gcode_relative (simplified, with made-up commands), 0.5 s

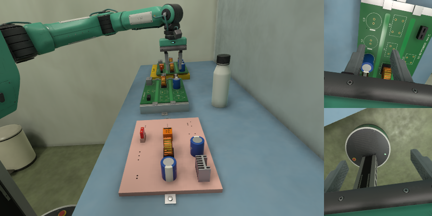R 381 -197 284, 0 0 -100, 0 -100 0, 110. L 628 455 175, 0 0 -100, -99 -17 0, 45. Base. Camera 730 -316 380, -19 86 -47, 98 18 -7

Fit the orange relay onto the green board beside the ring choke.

T1 G91 G1 X0.1 Y-0.7 Z-0.1
T2 G91 G1 X3.4 Y-109.7 Z-32.1
